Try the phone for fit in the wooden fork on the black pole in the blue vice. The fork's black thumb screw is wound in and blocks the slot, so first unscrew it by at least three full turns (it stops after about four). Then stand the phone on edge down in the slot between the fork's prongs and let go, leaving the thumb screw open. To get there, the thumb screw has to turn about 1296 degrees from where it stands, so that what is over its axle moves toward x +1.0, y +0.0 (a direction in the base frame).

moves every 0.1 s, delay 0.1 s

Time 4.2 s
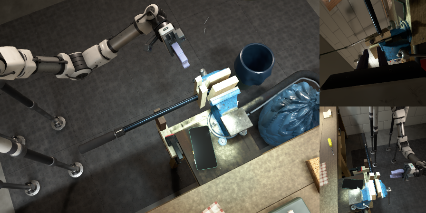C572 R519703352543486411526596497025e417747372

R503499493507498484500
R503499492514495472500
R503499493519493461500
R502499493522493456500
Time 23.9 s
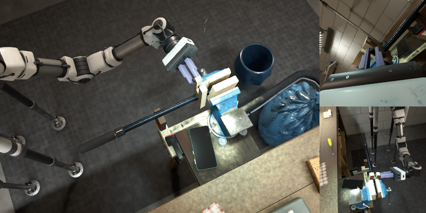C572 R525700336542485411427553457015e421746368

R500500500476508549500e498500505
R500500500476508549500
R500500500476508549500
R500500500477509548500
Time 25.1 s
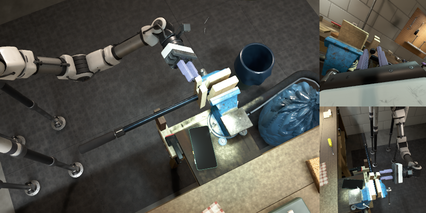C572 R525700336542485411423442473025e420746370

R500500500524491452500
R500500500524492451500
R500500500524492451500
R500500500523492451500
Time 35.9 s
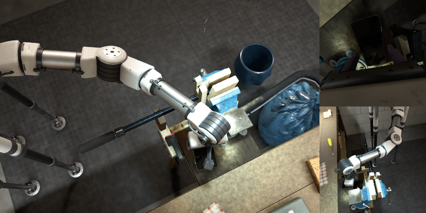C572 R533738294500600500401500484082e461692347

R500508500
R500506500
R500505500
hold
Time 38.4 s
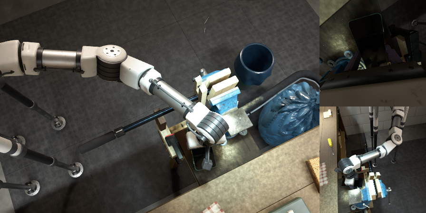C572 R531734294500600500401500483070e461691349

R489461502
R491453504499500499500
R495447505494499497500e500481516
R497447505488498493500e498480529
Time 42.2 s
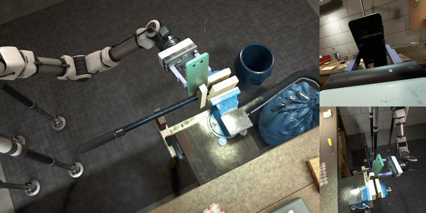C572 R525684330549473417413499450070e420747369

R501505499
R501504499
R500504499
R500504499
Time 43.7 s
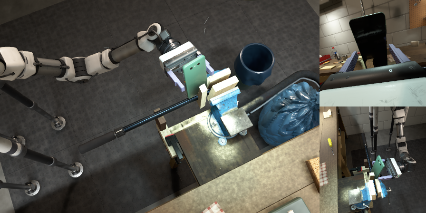C572 R525687330549473417414499450090e419748368

R499500502
R497499505
R494496509
R491494513
R488493518500500500503
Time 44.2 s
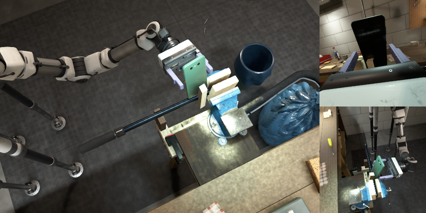C572 R523686333549473417414499450090e418748369

R485491524
R483488528500501500515
R481487530
R483489527500500500505
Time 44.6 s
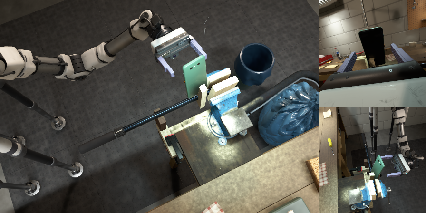C572 R517682343548473417413499450105e416747373

R487491522e495498512
R492494514
R496498506
hold
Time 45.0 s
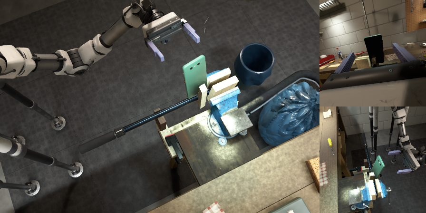C572 R512678351549473417414499450110e414747377

hold
hold
hold
hold
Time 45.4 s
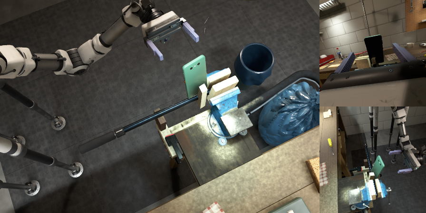C572 R512678351549473417414499450110e414747377

hold
hold
hold
hold
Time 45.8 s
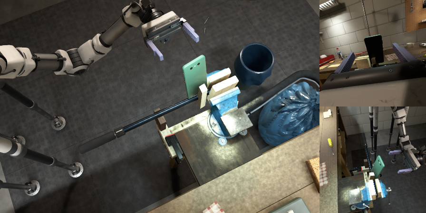C572 R512678351549473417414499450110e414747377

hold
hold
hold
hold
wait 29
done
